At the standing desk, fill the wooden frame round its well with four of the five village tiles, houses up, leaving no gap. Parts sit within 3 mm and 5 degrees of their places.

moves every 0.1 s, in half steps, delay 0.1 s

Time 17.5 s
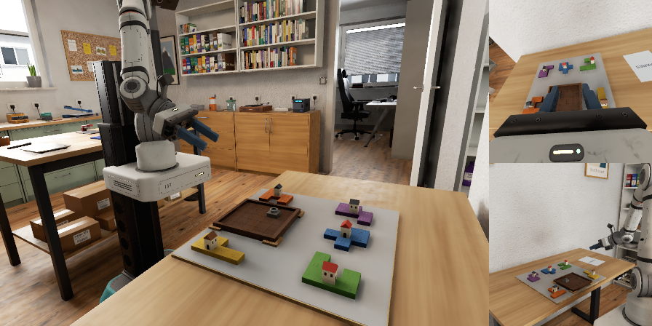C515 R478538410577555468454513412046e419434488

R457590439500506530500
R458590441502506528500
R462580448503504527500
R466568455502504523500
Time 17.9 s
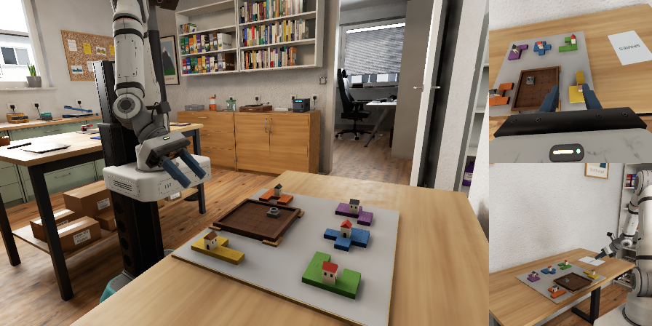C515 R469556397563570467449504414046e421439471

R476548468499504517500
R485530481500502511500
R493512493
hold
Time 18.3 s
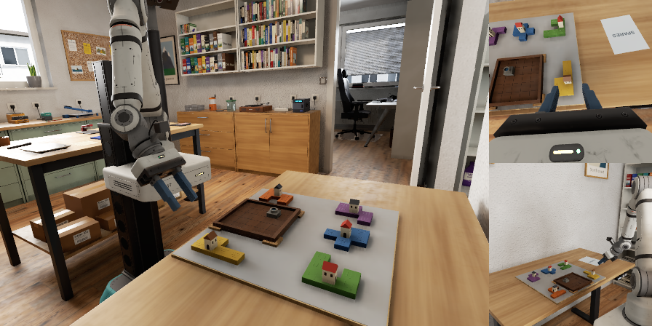C515 R465564392556575466448500414046e422442465

hold
hold
R517522495
R533544488
R542560483501500501500
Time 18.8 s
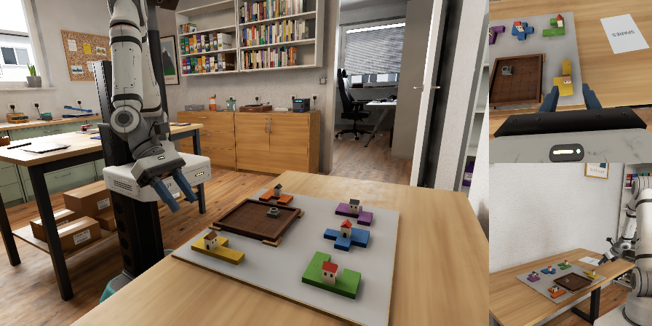C515 R468567392556575466448500414046e425445461

R544562483
R542560486
R539554486500498500500
R529540490
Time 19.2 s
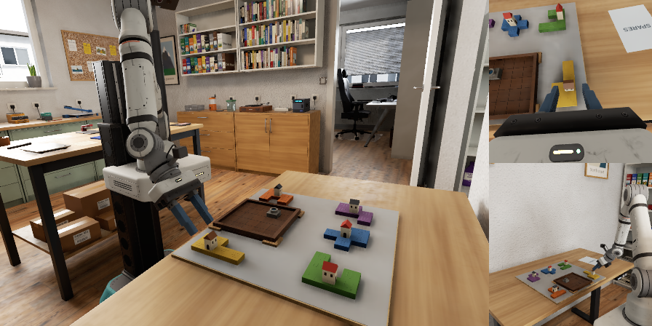C515 R476580389556576467448500414046e432453450

R520528492499500501500
R509514497
R503504500
hold
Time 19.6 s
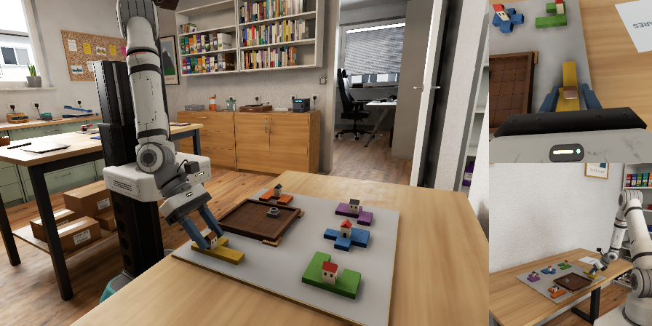C515 R480585387555576467449499414046e434456447

hold
hold
hold
R500498500
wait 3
R499498499500500500460
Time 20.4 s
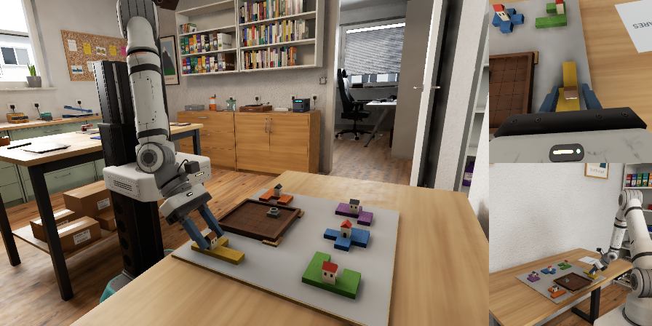C515 R480585387555576466449499414046e434456447

R499498499500500500460
R500500500500500500460
R500500500500500500467
hold
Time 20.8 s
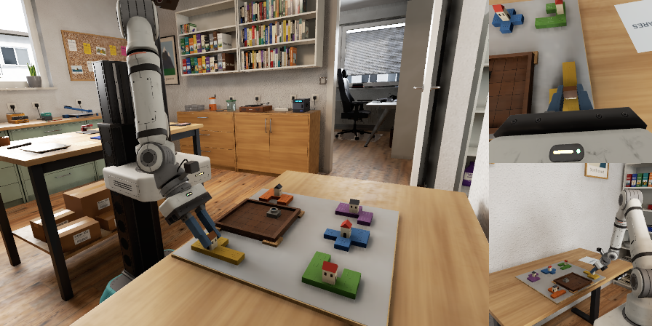C515 R480585387555576466449499414021e434456447

R500500500
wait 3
R500492500
R500482500
R500468503503500500500
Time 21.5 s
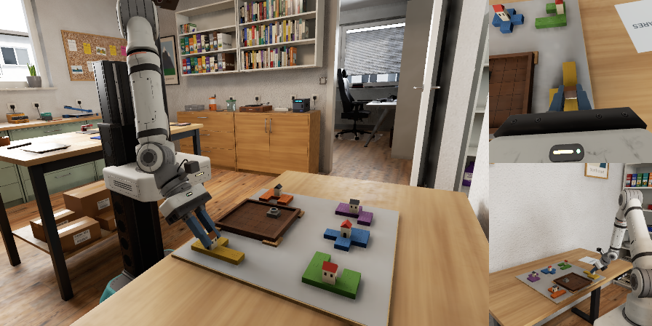C515 R480584387555576466449499414021e434455448

R501458507503502500500
R505456514504510502500
R511462523508516503500
R513478532513524505500
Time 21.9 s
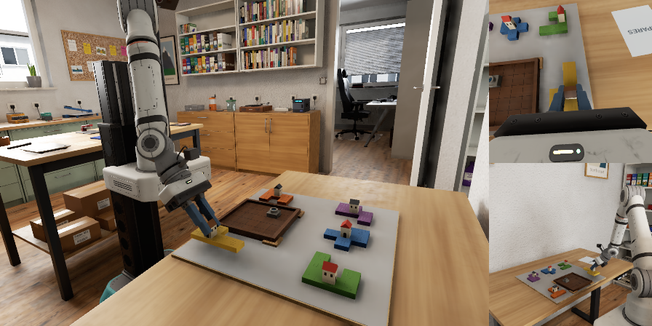C515 R481575389553578466445501417021e433449456

R514490539514528506500
R515498543515532508500
R513500543515534510500
R513502540514534512500
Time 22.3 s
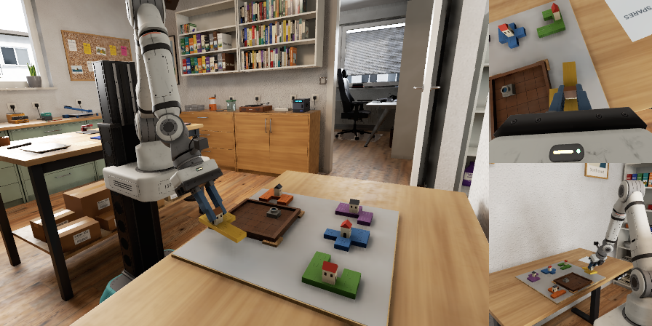C515 R484573397541584464428506431021e437445465

R510502537511534512500
R509502536508534512500
R509500533504534513500
R509500530500534511500
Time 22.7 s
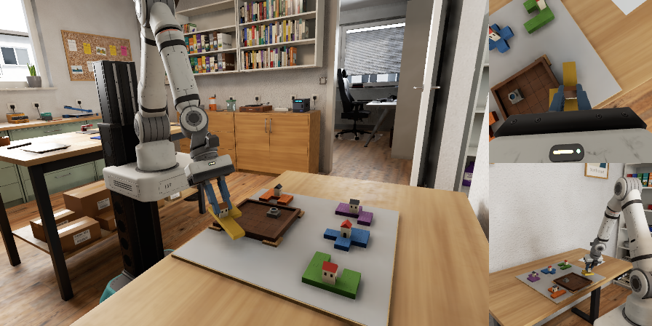C515 R486574405524589461413503451021e442443471

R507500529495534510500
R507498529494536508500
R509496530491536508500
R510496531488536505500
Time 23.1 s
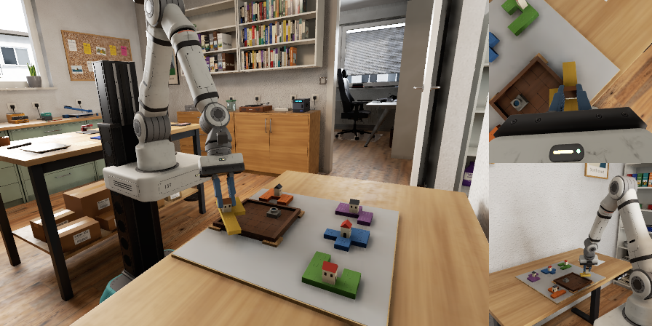C515 R488573411507588454403495475021e448443476

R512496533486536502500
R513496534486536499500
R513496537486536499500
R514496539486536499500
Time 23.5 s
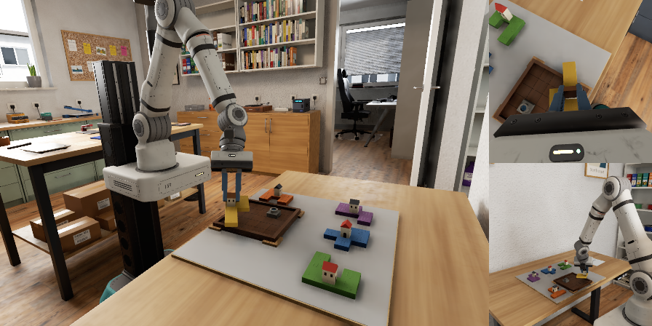C515 R490572419490582444400492505021e454445481

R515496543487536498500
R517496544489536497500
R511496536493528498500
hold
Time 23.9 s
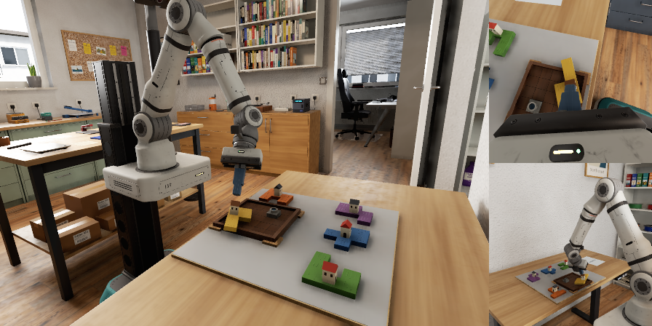C515 R494571427479578441404495528000e461447485

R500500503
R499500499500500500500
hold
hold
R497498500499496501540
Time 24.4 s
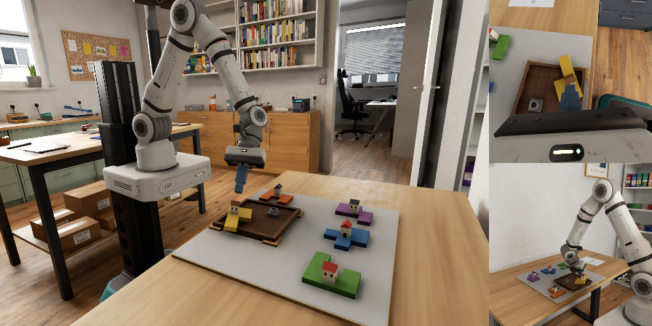C515 R494571428476577441405495531000e462447485

R497494500499492501540
R494490500498484504540
R492488497496478507540
R490486498494476508535
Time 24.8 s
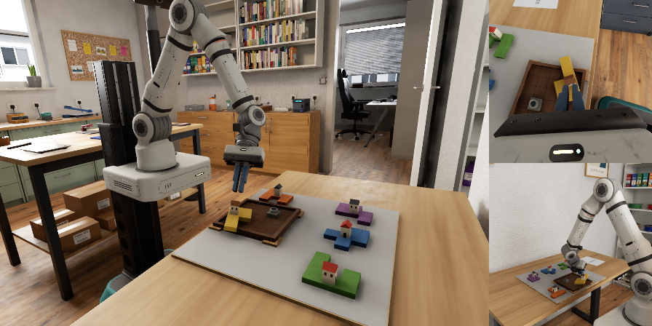C515 R493569428480576438403492521020e459445487

R490486498494476508500
R493490498497482506500
R496494498498488504500
hold
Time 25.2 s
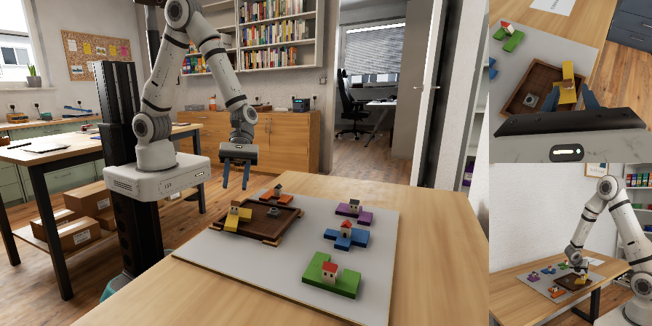C515 R491567427486573433401488508046e456444488

hold
hold
R499518487
R498538477500498500500
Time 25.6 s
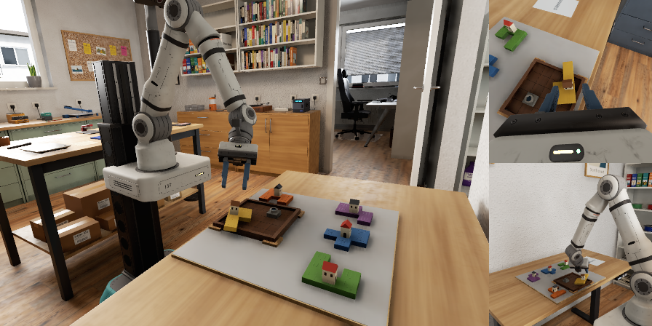C515 R491567427486573433401488507046e457444487

R498550469
R498548469
R498538474499500499500
R499528482
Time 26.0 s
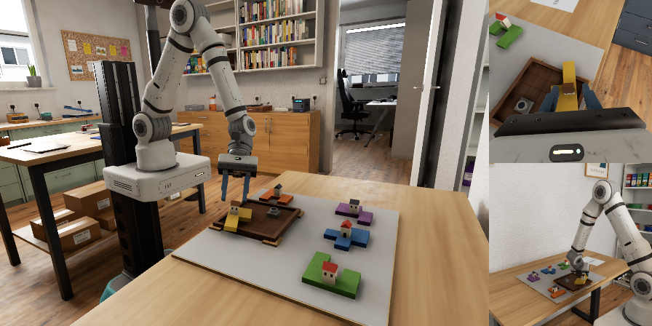C515 R491577421487573433401488506046e464450480

R499514493
hold
hold
hold
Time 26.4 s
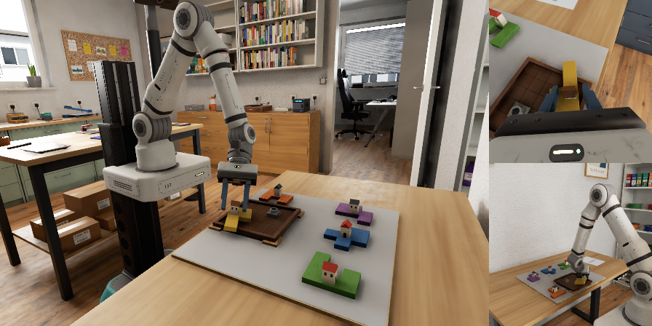C515 R491580420487573433401489506046e465451478

R500500500500500500460
R500500500500500500460
R500500500500500500460
R500500500500500500464
hold
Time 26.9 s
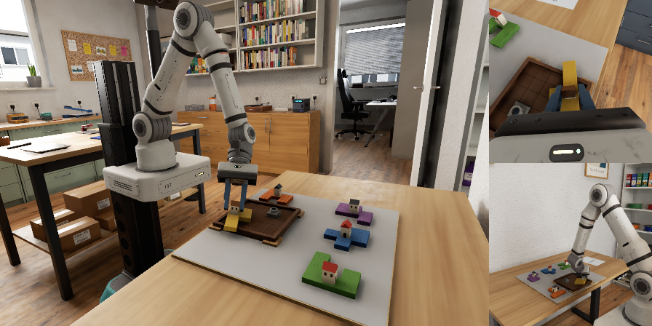C515 R491580419487573433401489506022e465451478

hold
hold
hold
R500492500
R500484500
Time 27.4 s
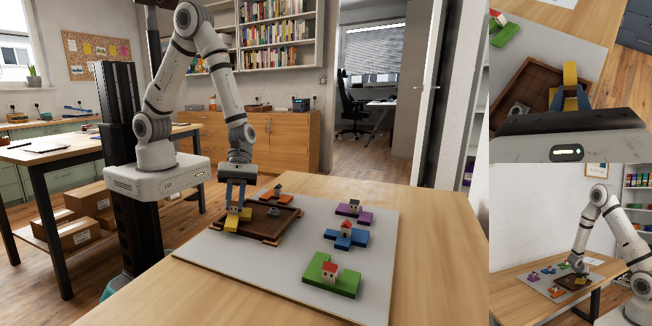C515 R491579419487573433401488506021e465451479

R500470500
R501460501500502500500
R504458510500508497500
R506464519499514496500
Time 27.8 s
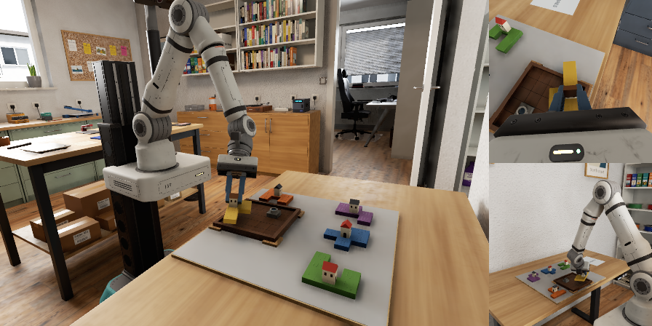C515 R491571421486573433401490510021e460447482

R510478529499522496500
R513492534499528493500
R516502540500532492500
R514506544500534492500
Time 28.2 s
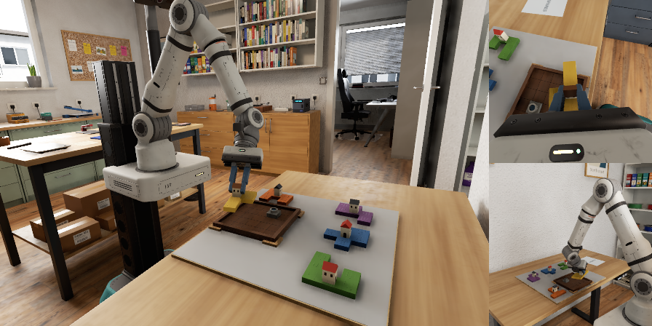C515 R493570427477573436404494527021e462447486

R515510543499532493500
R514516539500528494500
R510520529502522496500
R505522520500516497500
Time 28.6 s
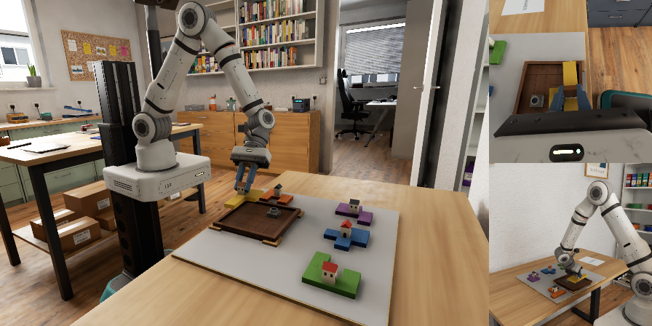C515 R496573435468574442412498547021e468450488

R502520511
R501514504499504499500
R500508500
hold
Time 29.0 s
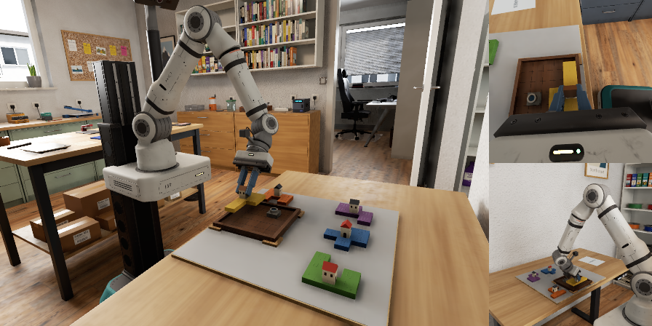C515 R497576437466574442414499550021e471452488

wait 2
R499500501
R499506501
R499510501
R500512500
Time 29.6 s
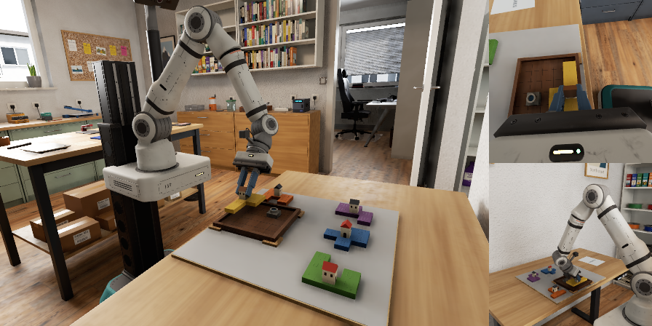C515 R496578437466574442414499550021e472453487

R500510500
R500508500
R500508500
R500508500
